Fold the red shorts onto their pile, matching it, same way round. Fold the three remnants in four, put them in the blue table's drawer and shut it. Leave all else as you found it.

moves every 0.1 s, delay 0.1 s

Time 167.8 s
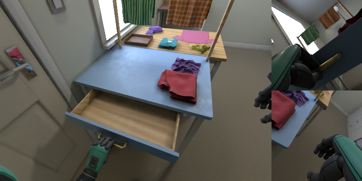C544 R595579304500600499543501591044t515517624i521577626m504576626r488577622l473579609e627543209 L469643308530554579480584450000t515460623i520451624m505453623r487451623l472445610e394584225 E514536

L497499487
hold
hold
L497499487
L496499484
L496499483
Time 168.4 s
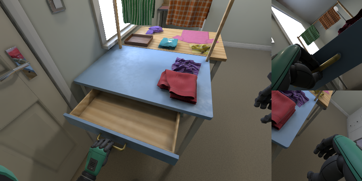C544 R595579304500600499543501591044t515517624i521577626m504576626r488577622l473579609e627543208 L468643306530554579480584450000t515460623i520451624m505453623r487451623l472445610e393583224 E514536

L496499483e497494492
L496499483e497494492
L496499484e497494493
L497499486
hold
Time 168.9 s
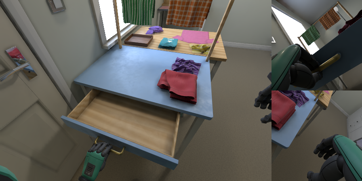C544 R595579304500600499543501591044t515517624i521577626m504576626r488577622l473579609e627543209 L467643302530554579480584450000t515460623i520451624m505453623r487451623l472445610e392581222 E514536

hold
hold
L499499494t502480492i500509496m500503498r500503499l501503499
L499499496t500499500i500501500m500501500r500501500l500500501
L500499497t500501500i500499500m500499500r500499500l500499500
L500499499t500501500i500498500m500498500r500498500l500498500
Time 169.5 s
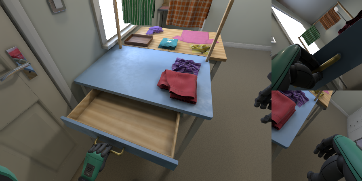C544 R595579305500600500543500591044t515517624i521577626m504576626r488577622l473579609e627543209 L467643302531554579480584450000t515462624i520450624m505453623r487451623l472444611e392581223 E514536

Lt500500499i500498500m500497500r500497500l501500499
Lt500501499i500497500m500497500r500496500l500496500
Lt500507500i500490501m500487501r501490499l499489499
L500501499t500514500i500485501m500483502r501487499l500484499
Li501487501m499485502l499489499
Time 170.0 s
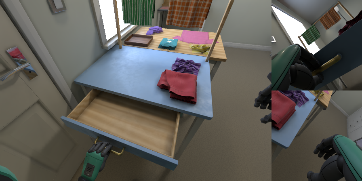C544 R595579305500600500543500591044t515517624i521577626m504576626r488577622l473579609e627543209 L467642302531554578481584450009t515468624i520443625m505444624r487444622l472437610e392581223 E514536

Lt500505500i501492500r500491500l501494499
Lm499497500r500494500
Lt500498501i500498500
R499499501501500500500 L500499499m500499500
R496500504505498498500 L498495493l500501500
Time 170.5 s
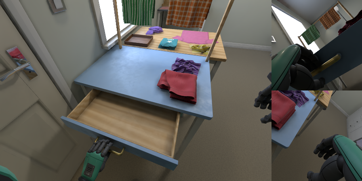C544 R595579305500600500543500590044t515517624i521577626m504576626r488577622l473579609e627543209 L467643302530554578480584449028t515476624i521432625m504432625r488431622l473429609e392581223 E514536

R493501507510497497500 L495491488t500499500
R491501509513496497500 L494490485
R490501509513496496500 L494490485
R490501510513496496500 L494490485
R491502510513496496500 L495488487
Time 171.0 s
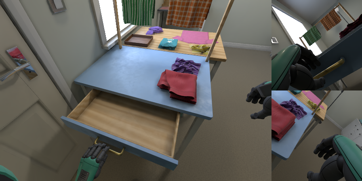C544 R591579310505598519536480591044t515517624i521577626m504576626r488577622l473579609e627542207 L464638295530554578480584449028t515475624i521432625m504432625r488431622l473429609e389575221 E514536

R491502509513496496500 L499480494
R491502509513496497500 L504472501499500500500
R491501510513496497500 L506468505498500501500e490482501
R491502510513496496500 L506468506498500501500
R491502510513496496500 L505468506498499501500
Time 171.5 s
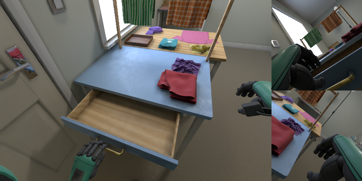C544 R586580316510590543527456586044t515517624i521577626m504576626r488577622l473579609e627544206 L465625294530557577480582447028t515475624i521432625m504432625r488431622l473429609e383567221 E514536

R491502510512496497500 L506468508
R493502508510497497500 L508470520499500500500
R495501506508498498500 L510473535499500500500
R496501505507498498500 L511473542499499500500
R496501505506498498500 L510473542499499500500
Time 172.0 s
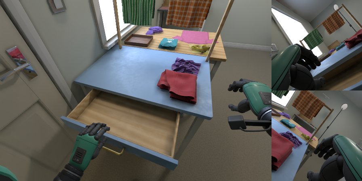C544 R582581321511579560519439577044t515517624i521577626m504576626r488577622l473579609e626549207 L469609306529559575479581445028t515475624i521432625m504432625r488431622l473429609e380561225 E514536

R496500505506498498500 L510473542
R496501505507498498500 L510473542499499501500e507519519
R496501505507498499500 L510473543e507518527
R495501505506498499500 L510473543e506515534
R495502505506498498500 L510473543499499500500e507512539
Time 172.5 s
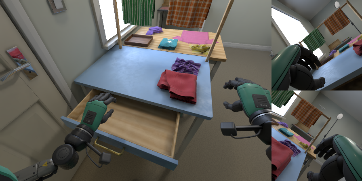C544 R580581324511571569514430570044t515517624i521577626m504576626r488577622l473579609e625554208 L475595329528561575479579443028t515475624i521432625m504432625r488431622l473429609e384571234 E514536

R496501505507498498500 L510474543e508508542
R496500505507498498500 L510473543499499500500
R496501504506498498500 L509475540
R498501503 L506484525
hold
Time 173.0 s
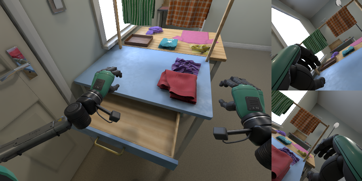C544 R578581327511562577509422562044t515517624i521577626m504576626r488577622l473579609e624560208 L480581350527562574479579442028t515475624i521432625m504432625r488431622l473429609e388575255 E514536

hold
L499500500
hold
hold
L500501501
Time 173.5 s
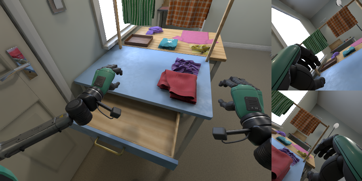C544 R577582327511562577509422562044t515517624i521577626m504576626r488577622l473579609e623560209 L480581351527562574479579442028t515475624i521432625m504432625r488431622l473429609e389576257 E514536

R500499500
L500501500
hold
hold
hold
E493498
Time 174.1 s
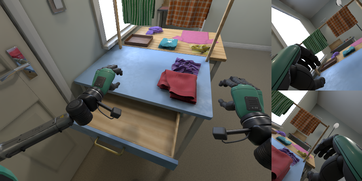C544 R577581327511562577509422562044t515517624i521577626m504576626r488577622l473579609e623560209 L480582351527562574479579442028t515475624i521432625m504432625r488431622l473429609e389576257 E514536

E470494
E438489
E404483
E379478
E366476
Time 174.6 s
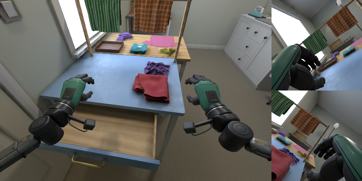C541 R547582344490562578492422562044t515517624i521577626m504576626r488577622l473579609e624561242 L447582340506562578496579438028t515475624i521432625m504432625r488431622l473429609e386577225 E498533

E368477
E385480
E415485
L500500500499500500500 E451491
hold
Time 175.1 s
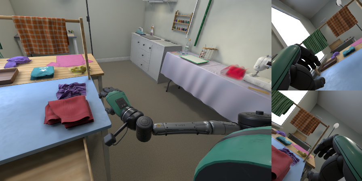C533 R472585348447562557457422546044t515517624i521577626m504576626r488577622l473579609e594564309 L393585288459562567533578447028t515475624i521432625m504432625r488431622l473429609e409580158 E463526

hold
hold
hold
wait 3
Re501510494
Re502520488
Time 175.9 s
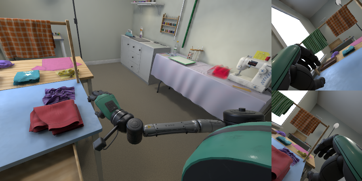C532 R467586346444562555455422544044t515517624i521577626m504576626r488577622l473579609e590564313 L390586282456563565535578448028t515475624i521432625m504432625r488431622l473429609e412580153 E460526

Re502526483
Re501529480
Re499532476
Re496533473
Re493533471
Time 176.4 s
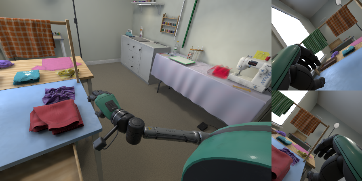C532 R467585346444563555455422544044t515517624i521577626m504576626r488577622l473579609e590578304 L390586282456563565535578448028t515475624i521432625m504432625r488431622l473429609e412580153 E460526

Re490533470
Re488532469
R500499501e485529469
Re483526469
Re483522471
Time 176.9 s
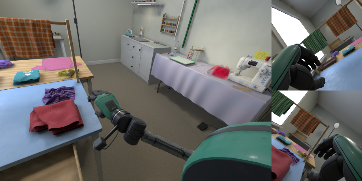C532 R467585346444562555455422544044t515517624i521577626m504576626r488577622l473579609e585595288 L390586282456563565535578448028t515475624i521432625m504432625r488431622l473429609e412580153 E460526

Re488514481
hold
hold
L500499500
hold
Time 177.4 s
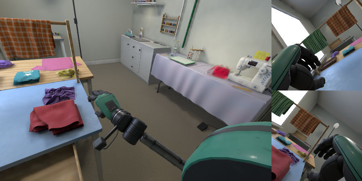C532 R467586346444562555455422544044t515517624i521577626m504576626r488577622l473579609e580601279 L390586282456563565535578448028t515475624i521432625m504432625r488431622l473429609e412580153 E460526

E504501
E523503
E554508
E587512
E610516
E616516
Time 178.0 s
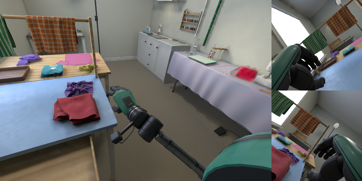C535 R489585351455562564464422551044t515517624i521577626m504576626r488577622l473579609e588600265 L402585302469563572525578443028t515475624i521432625m504432625r488431622l473429609e400579171 E471527

E603515
E574511
hold
hold
hold
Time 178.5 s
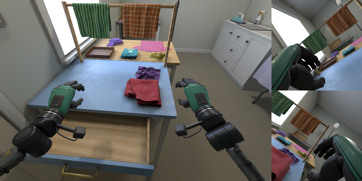C540 R549583343491562578492422562044t515517624i521577626m504576626r488577622l473579609e595598220 L449583341506563578495578438028t515475624i521432625m504432625r488431622l473429609e385577226 E499531

hold
hold
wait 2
B500498499
B502492498
B503484495
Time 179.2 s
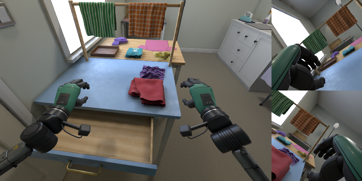C540 R551583342492562578493422562044t515517624i521577626m504576626r488577622l473579609e596598219 L451583342508563578494578438028t515475624i521432625m504432625r488431622l473429609e386577228 E500532

B505475492
B507466490
B508459488
B509453486
B510447484
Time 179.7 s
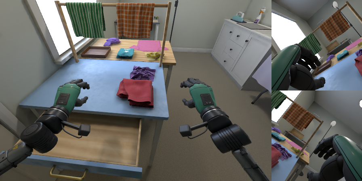C540 R551583342492562578493422562044t515517624i521577626m504576626r488577622l473579609e596598219 L451583342508563578494578438028t515475624i521432625m504432625r488431622l473429609e386577228 E500532

B512442482
B512438481
B512434480
B513432480
B513432479
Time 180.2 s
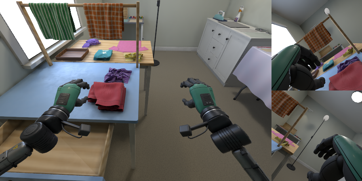C540 R551583342492562578493422562044t515517624i521577626m504576626r488577622l473579609e596598218 L451583342508563578494578438028t515475624i521432625m504432625r488431622l473429609e386577228 E500532

B513432479
B513433480
B512436481
B511440482
B511444483
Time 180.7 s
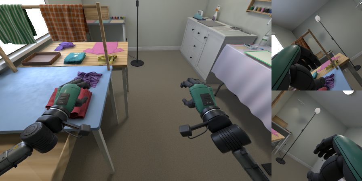C540 R551583342492562578494422562044t515517624i521577626m504576626r488577622l473579609e595598218 L451583342508563578494578438028t515475624i521432625m504432625r488431622l473429609e385577228 E500532

B510450485
B509456486
B507464489
B506471491
B504479494
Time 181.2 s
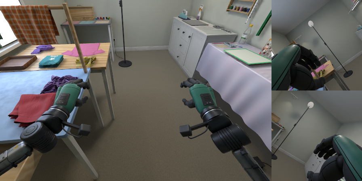C540 R551583342492562578494422562044t515517624i521577626m504576626r488577622l473579609e594598218 L451583342508563578494578438028t515475624i521432625m504432625r488431622l473429609e385577228 E500532

B502488496
B501496499
B503499500
B505498501
B509495501
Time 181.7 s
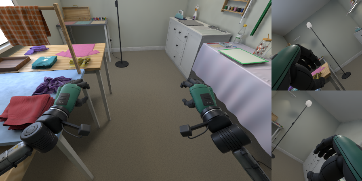C540 R551583342492562578493422562044t515517624i521577626m504576626r488577622l473579609e595598219 L451583342508562578494578438028t515475624i521432625m504432625r488431622l473429609e386577229 E500532

B512493501
B516491501
B519490501
B522489502
B524488502
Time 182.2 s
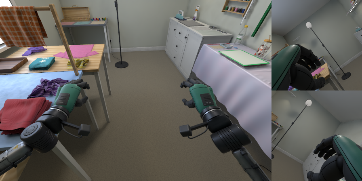C540 R551583342492562578494422562044t515517624i521577626m504576626r488577622l473579609e595598219 L451583342508562578494578438028t515475624i521432625m504432625r488431622l473429609e386577229 E500532

B527486502
B530485502
B533483503
B535482503
B537481503
